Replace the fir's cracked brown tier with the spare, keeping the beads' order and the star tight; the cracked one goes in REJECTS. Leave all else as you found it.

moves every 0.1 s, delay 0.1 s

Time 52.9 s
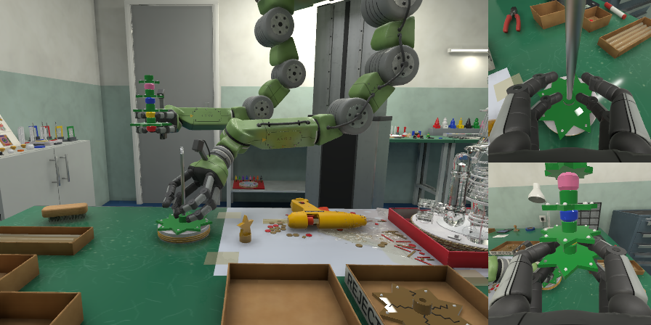C510 R442508441504500400400500496018t518484646i518518646m482517646r482484646e513499526 L466552403452557434419500559035t518525647i518474647m482480644r482519645e572503456

Lm500496502
Lr500503501
Lr500502500
Lm500499500
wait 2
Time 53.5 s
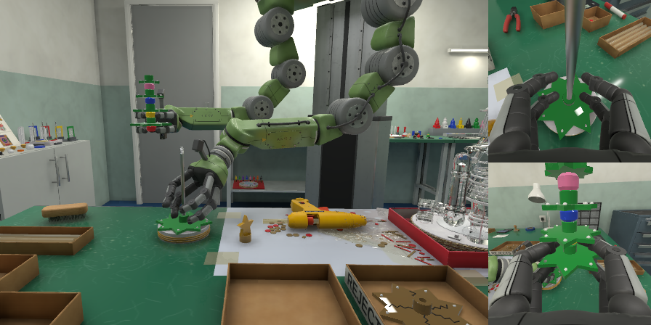C510 R442508441504500400400500496018t518484646i518518646m482517646r482484646e513499526 L466552403452557434419500559035t518525647i518474647m482475647r482525647e572503456

L504497503
L506494507
L509490510503498502500
L511488513506495504500
L513486515512490507500
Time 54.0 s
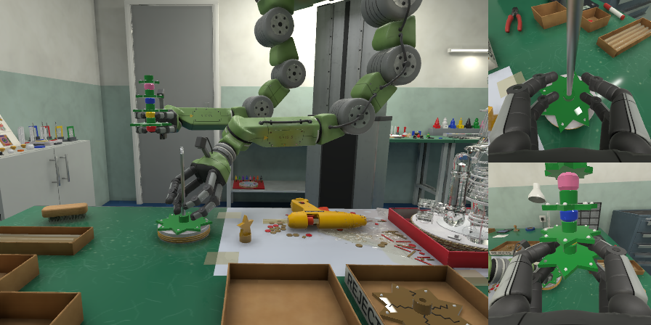C510 R442508441504500400400500496018t518484646i518518646m482517646r482484646e513499526 L468550405452558434418498558035t518525647i518474647m482475647r482526647e574503457

L516484517518484511500
L520484515524477515500
L523487512529471518500
L525489508531466519500
